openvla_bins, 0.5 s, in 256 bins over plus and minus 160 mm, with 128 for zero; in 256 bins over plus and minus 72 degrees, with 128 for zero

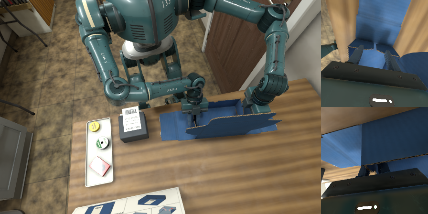R 155 73 754, 8 83 55, 100 -9 -1, 25. L 375 22 702, 8 44 89, 8 89 -45, 62. Base. Camera 1544, -6 -44 -90

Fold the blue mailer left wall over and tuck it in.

128 129 129 128 128 128 0 128 128 128 128 128 128 144 128 128 128
